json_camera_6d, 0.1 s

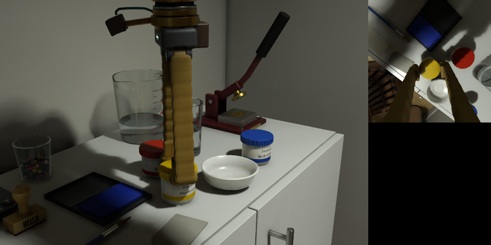R -10 64 694, 1 94 33, -22 -32 92, 60. Camera 353, -1 -94 -33
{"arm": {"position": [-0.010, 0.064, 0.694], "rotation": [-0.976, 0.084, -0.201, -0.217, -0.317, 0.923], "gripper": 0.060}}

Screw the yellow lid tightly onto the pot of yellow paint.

{"arm": {"position": [-0.010, 0.066, 0.695], "rotation": [-0.966, 0.097, -0.239, -0.258, -0.314, 0.914], "gripper": 0.048}}
